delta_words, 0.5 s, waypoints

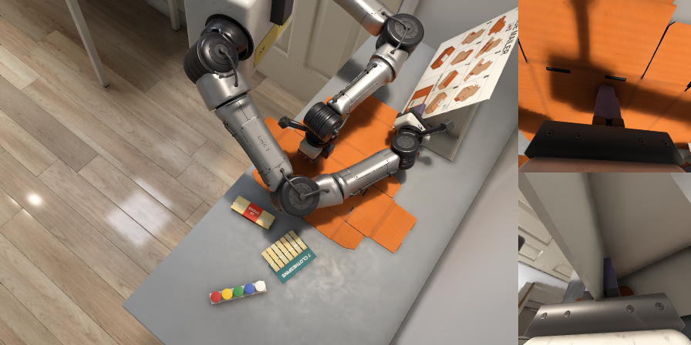R 517 957 722, 47 12 88, 72 52 -46, 3. L 208 1018 595, 1 100 0, 65 -1 76, 0. Base. Camera 1893, 5 88 47, 100 -6 0

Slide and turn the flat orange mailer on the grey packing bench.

R right 4 down 1 tipnear 1 tipleft 1 close 3 L up 13 tipleft 1 B500500500
